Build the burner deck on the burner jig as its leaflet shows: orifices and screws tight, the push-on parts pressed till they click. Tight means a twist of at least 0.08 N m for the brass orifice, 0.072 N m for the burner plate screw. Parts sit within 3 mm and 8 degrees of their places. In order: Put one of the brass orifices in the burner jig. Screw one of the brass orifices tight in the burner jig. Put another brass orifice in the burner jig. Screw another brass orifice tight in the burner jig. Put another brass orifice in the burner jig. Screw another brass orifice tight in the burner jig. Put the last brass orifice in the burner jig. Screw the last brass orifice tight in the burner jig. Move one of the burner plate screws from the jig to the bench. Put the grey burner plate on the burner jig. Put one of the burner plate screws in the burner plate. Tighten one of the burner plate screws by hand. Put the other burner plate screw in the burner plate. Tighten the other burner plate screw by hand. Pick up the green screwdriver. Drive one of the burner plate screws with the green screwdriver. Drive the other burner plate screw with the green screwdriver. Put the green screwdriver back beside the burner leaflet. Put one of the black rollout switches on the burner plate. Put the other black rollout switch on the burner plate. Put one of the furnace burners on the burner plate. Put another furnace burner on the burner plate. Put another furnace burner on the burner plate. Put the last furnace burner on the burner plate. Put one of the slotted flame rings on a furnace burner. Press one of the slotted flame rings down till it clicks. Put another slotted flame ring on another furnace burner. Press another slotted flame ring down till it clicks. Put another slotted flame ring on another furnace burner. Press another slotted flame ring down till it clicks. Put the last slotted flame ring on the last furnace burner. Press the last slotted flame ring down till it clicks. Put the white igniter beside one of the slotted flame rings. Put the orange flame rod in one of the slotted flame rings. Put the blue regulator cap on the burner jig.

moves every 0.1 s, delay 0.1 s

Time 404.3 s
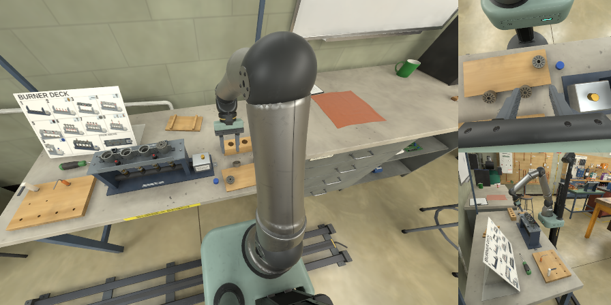C553 R505631350509588454402500480049e518527305

R508522501499498500500
R502511500
R500503500
hold
hold
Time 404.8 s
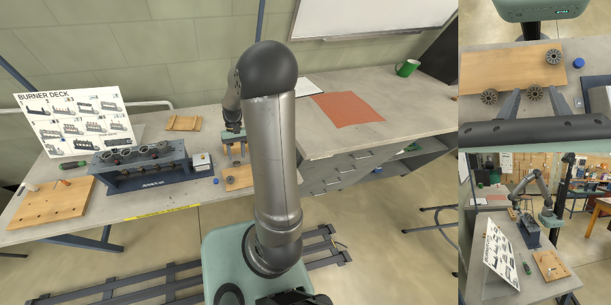C553 R511642350512587451403499476049e517531313

R500506500
R500512501501500499500
R500519501
R500523501502500499500
R501519501
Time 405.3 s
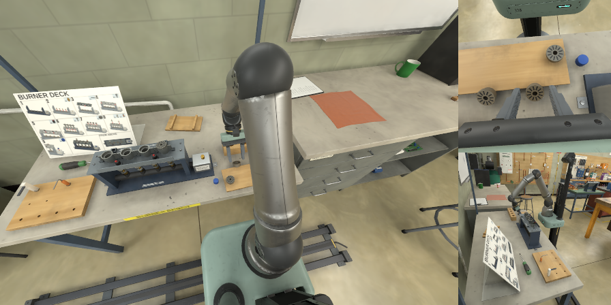C553 R511647351512587452403501476049e515533315

R500511500
R500506500
R500502500
hold
R500500500500500500460
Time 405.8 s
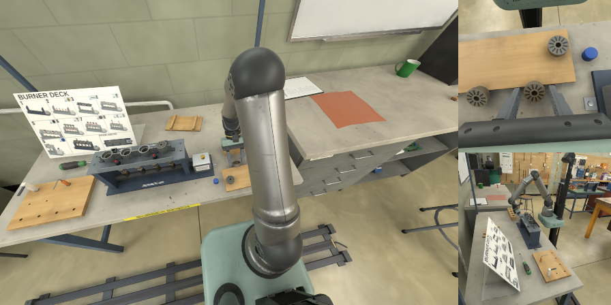C553 R511653351513587453403502476049e514535318

R500500500500500500460
R500500500500500500460
R500500500500500500490
R500500500500500500490
R500500500500500500490
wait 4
R500491500
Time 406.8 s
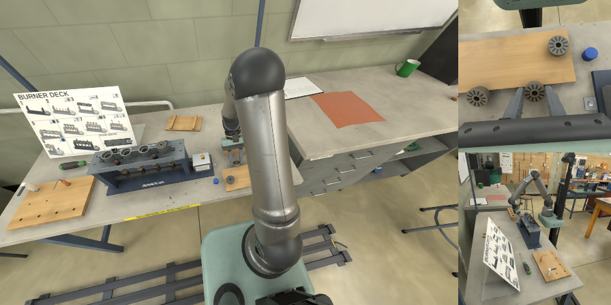C553 R511653351513587453403502476036e514535318

R498480500
R489467498502503501500
R477457497504506501500
R467454495505508501500
R459457495506510501500
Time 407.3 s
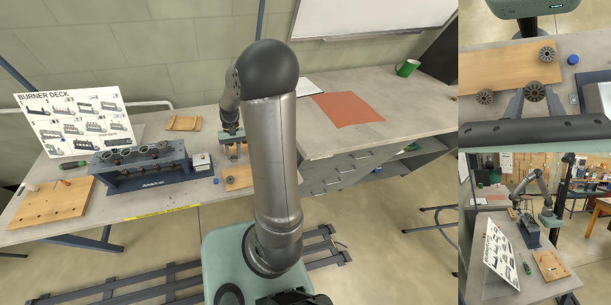C553 R505640350510589456402501481036e516529309

R455461494507512501500
R453464493508512501500
R451466493509513501500
R449467493509513500500
R449469493509513499500
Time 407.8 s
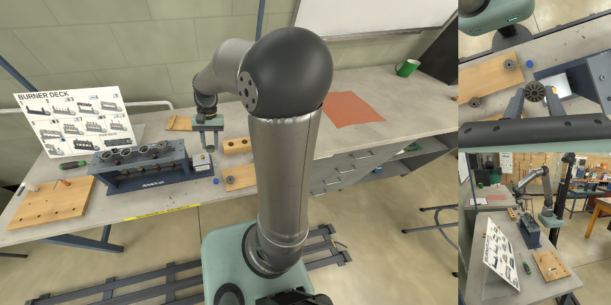C553 R480618346500595469400501503036e518522292

R448472493509514499500
R447473493509514499500
R446475493509514499500
R445479493509515498500
R445483493510515497500
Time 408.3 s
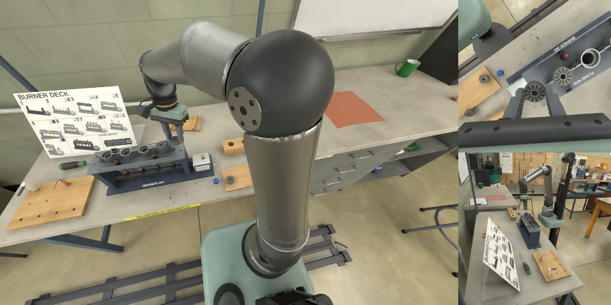C553 R451602342497599486404501529036e513522286

R446492493509515496500
R451502493508514497500e466512502
R467511495506509498500
R486514497503504499500
R498510500
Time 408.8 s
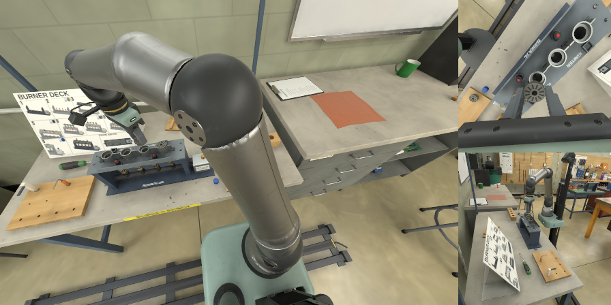C553 R425600338502600502415500552036e499527288

hold
R500500500
hold
R500501501
R500507501
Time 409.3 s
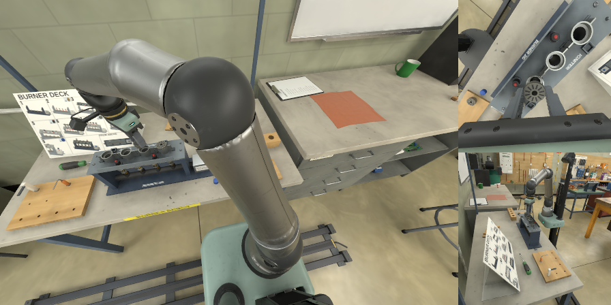C553 R424602338502600503415500553036e497527288

R500513502
R500514502
R501512501
R500510500
R500508500
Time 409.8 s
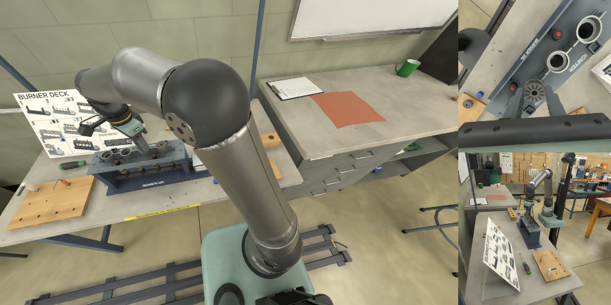C553 R424609339502600503415500553036e496528289

hold
hold
hold
R500502500500500500510
R500502500500500500507
hold
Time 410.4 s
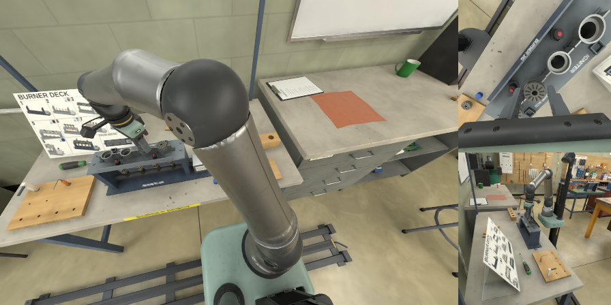C553 R424610339502600502415500553044e496528289

hold
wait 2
R500497500
R500494500499500501500
R500494500498500501500
R500495500498500501500
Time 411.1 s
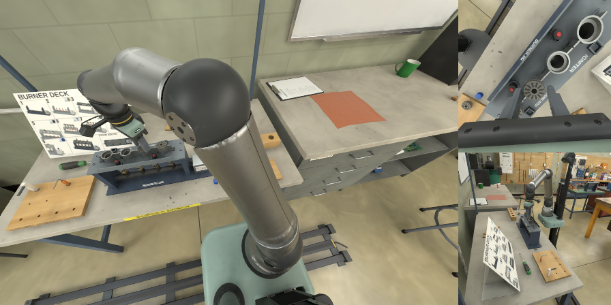C553 R424609339501600502415500553043e496528289

R499497500
R500498500
hold
R500500500500500500472
hold
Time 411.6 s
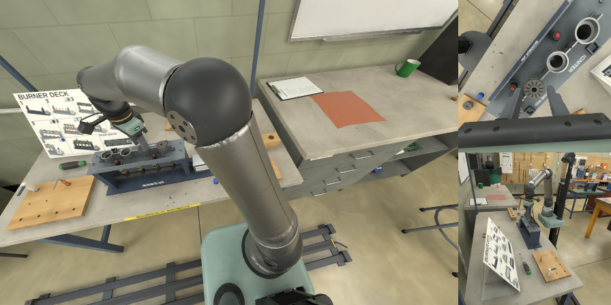C553 R424608339500600500415500553043e496528289

hold
hold
hold
R500502501
R500505501
hold
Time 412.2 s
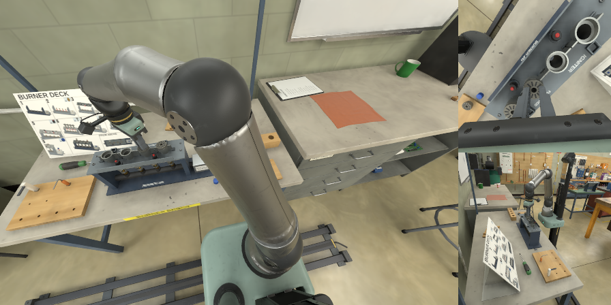C553 R424608339500600500415500553015e496528289

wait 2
R500504499
R500507499
R500510500
R500512500
R500512500
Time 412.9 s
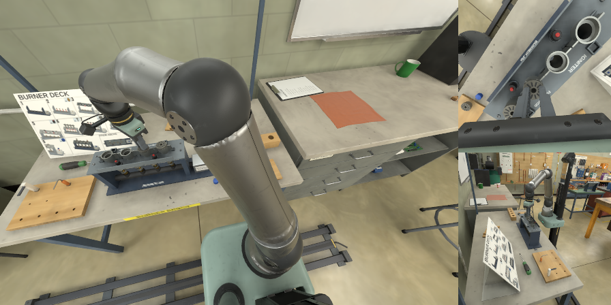C553 R423609339500600501415500553015e496528290

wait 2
R500504500
R502494500
R511481501498498501500
R522470504497495502500
R538478507496492503500
